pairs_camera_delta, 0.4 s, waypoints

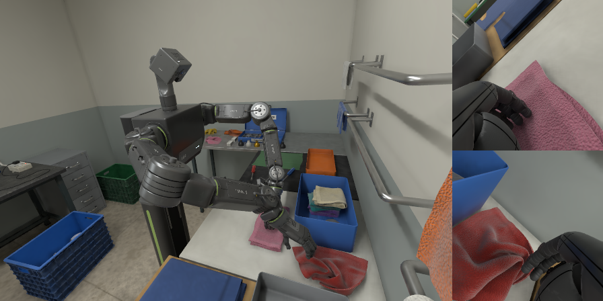R 225 304 647, 14 92 36, 92 1 -40, 45, tips 12 11 105, 18 68 105, 3 68 106, -10 68 102, -23 70 91. L 184 300 885, 8 93 36, 38 -37 85, 60, tips 12 -3 104, 18 -76 106, 3 -76 105, -11 -76 102, -24 -77 91. Base. Camera 1447, -9 -92 -38

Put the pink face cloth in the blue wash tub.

R: grip=+1 thumb thumb_x=+0 thumb_y=+0 thumb_z=+0 index index_x=+0 index_y=+0 index_z=+0 middle middle_x=+0 middle_y=+0 middle_z=+0 ring ring_x=+0 ring_y=-1 ring_z=+0 little little_x=+0 little_y=-1 little_z=+0 | L: position x=+0 y=+5 z=+2 grip=+1 index index_x=+0 index_y=+0 index_z=+0 middle middle_x=+0 middle_y=+0 middle_z=+0 ring ring_x=+0 ring_y=+0 ring_z=+0 little little_x=+0 little_y=+0 little_z=+0 | base forward=+0 left=+0 turn_left=+0.0
